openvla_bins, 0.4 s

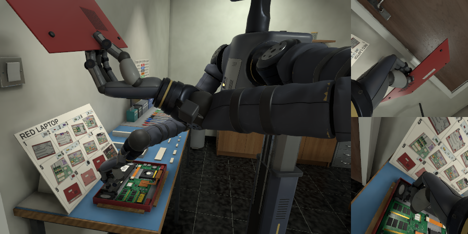R -234 256 777, -5 96 29, -98 -10 18, 0, tips 21 44 81, 18 48 125, 6 44 74, -10 40 67, -22 39 60. L -136 -130 370, -47 -87 -17, 88 -46 -8, 0, tips 15 -41 124, 21 -53 125, 4 -51 125, -11 -48 119, -28 -53 108. Base. Camera 522, 4 -96 -29

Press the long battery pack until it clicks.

128 133 130 128 128 128 0 128 128 128 128 128 128 128 128 128 128 128 128 128 128 128 128 128 128 128 128 128 0 128 128 128 128 128 128 128 128 128 128 128 128 128 128 128 128 128 128
